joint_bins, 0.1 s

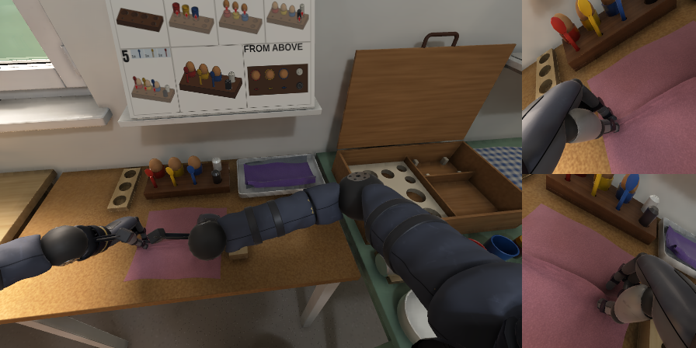R joints 65 11 -99 101 -155 83 -68, 468 76 18, 0 19 -98, 99 -15 -3, 4, tips 17 39 125, 15 72 125, 7 43 74, -10 40 66, -22 39 60. L joints 76 63 -110 110 39 -34 71, 497 242 16, -6 -18 -98, -99 14 4, 0, tips 16 -44 125, 17 -57 127, 6 -45 63, -10 -43 56, -22 -42 51. Torso joints 664. Base. Head -12 46. Camera 129 -16 616, 68 -14 -72, -21 -98 0

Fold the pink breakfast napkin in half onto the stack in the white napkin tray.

126 127 130 126 127 128 127 11 128 128 128 128 128 128 128 128 128 128 128 128 128 128 128 128 128 128 128 128 128 128 1 128 128 128 128 128 128 128 128 128 128 128 128 128 128 128 128 128 128 128 128 128
